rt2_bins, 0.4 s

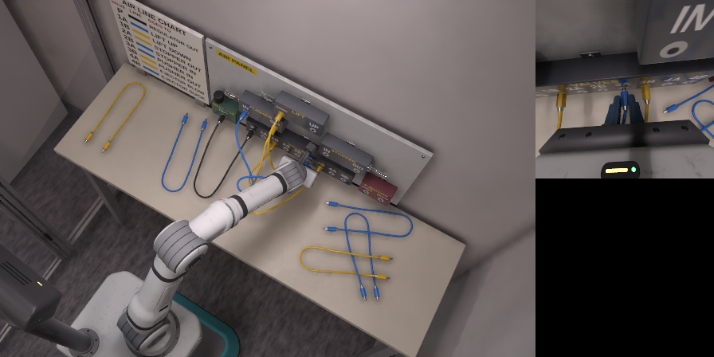R 689 -140 980, 58 2 -81, 2 -100 0, 13. Base. Camera 12 -357 2536, 35 17 -92, 53 -85 4

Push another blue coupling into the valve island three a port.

0 136 128 128 128 128 128 254 128 128 128
